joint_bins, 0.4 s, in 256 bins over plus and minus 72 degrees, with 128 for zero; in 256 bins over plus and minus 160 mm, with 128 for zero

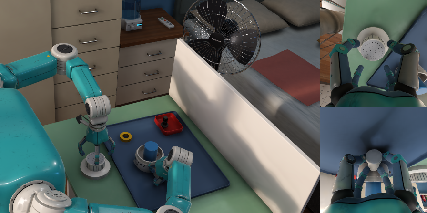R joints 67 39 -63 82 -88 62 99, 532 -77 831, 5 51 -86, -65 67 36, 32, tips 0 -23 123, 25 0 123, 0 22 122, -22 0 122. L joints 85 37 -74 117 -93 88 162, 350 71 885, 0 0 -100, 42 91 0, 81, tips 0 47 123, 48 0 123, 0 -47 123, -47 0 123. Torso joints 388. Base. Camera -166 -928 2002, 48 62 -62, 84 -53 12

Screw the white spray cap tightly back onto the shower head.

128 128 128 128 128 128 128 34 128 128 128 128 128 128 128 128 128 128 128 128 127 128 127 128 127 128 129 164 128 128 128 128 128 128 128 128 128 128 128 128 128 128 128 128
